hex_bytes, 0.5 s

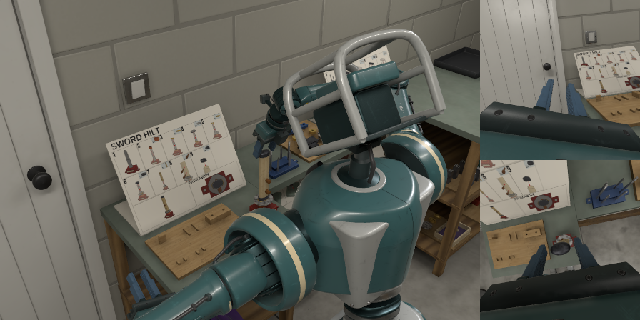R 63 728 1172, -25 92 30, 77 0 64, 52. L -252 828 766, -52 -29 80, 73 34 59, 25. Base. Camera 1791, -1 55 84, 100 1 0

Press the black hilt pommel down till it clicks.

6C88E0526800800800876800800800800800800C4C800800800
